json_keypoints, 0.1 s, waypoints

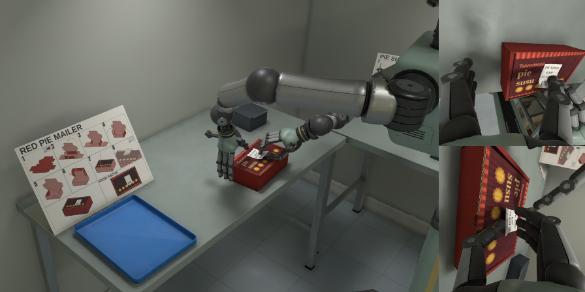R 559 9 100, 74 34 -58, 53 24 82, 16, tips 0 -19 144, 23 14 146, 0 15 147, -23 13 146. L 614 127 101, -7 -34 -94, 2 -94 34, 126, tips 0 76 145, 23 -74 147, 0 -74 147, -23 -74 147. Base. Camera -133 1375 1051, 47 -71 -52, -83 -56 2
{"right": {"points": [470.1, -31.5, 169.9, 549.6, 4.9, 85.7, 568.6, 13.5, 115.1], "thumb": [0.0, -19.2, 144.5], "index": [23.0, 13.9, 146.3], "middle": [0.0, 14.5, 147.1], "ring": [-23.0, 13.4, 146.2]}, "left": {"points": [621.8, 167.5, 213.3, 615.0, 57.9, 125.7, 612.5, 195.3, 75.9], "thumb": [0.0, 75.7, 145.2], "index": [23.0, -74.1, 146.7], "middle": [0.0, -74.1, 146.8], "ring": [-23.0, -74.2, 146.9]}, "base": [0.0, 0.0, 0.000]}

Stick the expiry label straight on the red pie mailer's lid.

{"right": {"points": [471.2, -32.4, 170.4, 551.5, 4.9, 87.9, 568.4, 12.7, 113.9], "thumb": [0.0, -14.8, 144.5], "index": [23.0, 14.2, 146.3], "middle": [0.0, 14.5, 147.4], "ring": [-23.0, 13.1, 146.3]}, "left": {"points": [621.7, 166.6, 214.1, 614.9, 57.0, 126.5, 612.3, 194.4, 76.8], "thumb": [0.0, 75.2, 145.3], "index": [23.0, -73.6, 146.8], "middle": [0.0, -74.0, 146.9], "ring": [-23.0, -73.5, 146.8]}, "base": [0.3, 0.2, 0.000]}
